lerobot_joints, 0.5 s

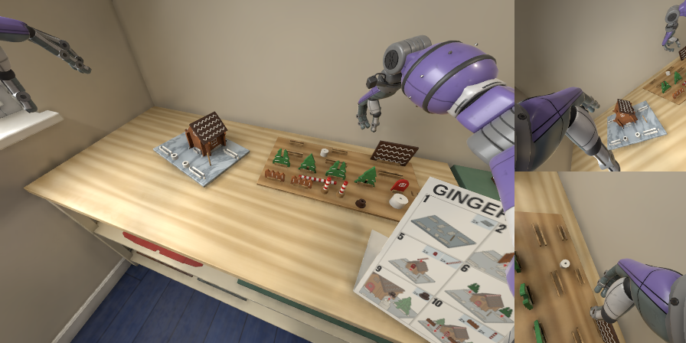R joints 94 69 -55 60 64 -80 0, 497 -604 173, -36 -12 -93, 91 -29 -31, 26, tips 15 26 125, 24 67 125, 6 67 125, -10 41 66. L joints 107 33 -39 70 82 -80 -21, 650 151 374, 17 -20 -97, -63 74 -26, 96, tips 15 12 123, 21 -106 124, 4 -106 125, -13 -107 122. Torso joints 428. Base. Camera 161 -35 512, 64 -30 -71, -43 -91 0
{"right_j1.pos": 93.7, "right_j2.pos": 69.2, "right_j3.pos": -54.9, "right_j4.pos": 60.5, "right_j5.pos": 63.8, "right_j6.pos": -79.7, "right_j7.pos": -0.3, "right_grip.pos": 27, "right_thumb_x.pos": 15.3, "right_thumb_y.pos": 26.1, "right_thumb_z.pos": 124.7, "right_index_x.pos": 23.7, "right_index_y.pos": 67.3, "right_index_z.pos": 125.5, "right_middle_x.pos": 6.3, "right_middle_y.pos": 67.0, "right_middle_z.pos": 125.3, "right_ring_x.pos": -10.0, "right_ring_y.pos": 40.6, "right_ring_z.pos": 66.0, "left_j1.pos": 106.6, "left_j2.pos": 32.6, "left_j3.pos": -38.9, "left_j4.pos": 69.9, "left_j5.pos": 82.3, "left_j6.pos": -79.9, "left_j7.pos": -20.7, "left_grip.pos": 100, "left_thumb_x.pos": 15.1, "left_thumb_y.pos": 12.0, "left_thumb_z.pos": 123.1, "left_index_x.pos": 21.1, "left_index_y.pos": -105.7, "left_index_z.pos": 124.2, "left_middle_x.pos": 4.0, "left_middle_y.pos": -106.2, "left_middle_z.pos": 125.3, "left_ring_x.pos": -12.5, "left_ring_y.pos": -106.8, "left_ring_z.pos": 121.6, "t1.pos": 427.9, "forward.pos": 0.0, "left.pos": 0.0, "turn_left.pos": 0.0}

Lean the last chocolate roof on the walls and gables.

{"right_j1.pos": 82.5, "right_j2.pos": 79.6, "right_j3.pos": -51.5, "right_j4.pos": 60.4, "right_j5.pos": 70.5, "right_j6.pos": -63.4, "right_j7.pos": 11.4, "right_grip.pos": 27, "right_thumb_x.pos": 15.5, "right_thumb_y.pos": 26.1, "right_thumb_z.pos": 124.7, "right_index_x.pos": 23.7, "right_index_y.pos": 67.3, "right_index_z.pos": 125.4, "right_middle_x.pos": 6.3, "right_middle_y.pos": 67.1, "right_middle_z.pos": 125.2, "right_ring_x.pos": -10.0, "right_ring_y.pos": 40.5, "right_ring_z.pos": 65.6, "left_j1.pos": 106.6, "left_j2.pos": 32.6, "left_j3.pos": -38.9, "left_j4.pos": 69.9, "left_j5.pos": 82.2, "left_j6.pos": -79.9, "left_j7.pos": -20.6, "left_grip.pos": 100, "left_thumb_x.pos": 15.1, "left_thumb_y.pos": 12.0, "left_thumb_z.pos": 123.1, "left_index_x.pos": 21.1, "left_index_y.pos": -105.7, "left_index_z.pos": 124.2, "left_middle_x.pos": 4.0, "left_middle_y.pos": -106.2, "left_middle_z.pos": 125.3, "left_ring_x.pos": -12.5, "left_ring_y.pos": -106.8, "left_ring_z.pos": 121.6, "t1.pos": 427.9, "forward.pos": 0.1, "left.pos": 0.1, "turn_left.pos": 0.0}
